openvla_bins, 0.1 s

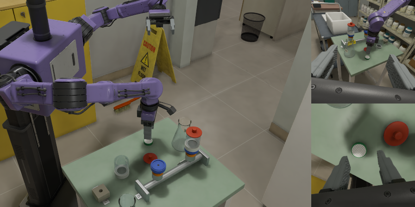R -26 110 1283, -3 79 61, -15 60 -78, 53. L 23 -318 1404, 6 79 -61, -100 4 -4, 94. Base. Camera 955, 4 -79 -62

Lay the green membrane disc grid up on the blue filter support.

128 128 129 128 128 128 143 128 128 128 128 128 128 255 128 128 128
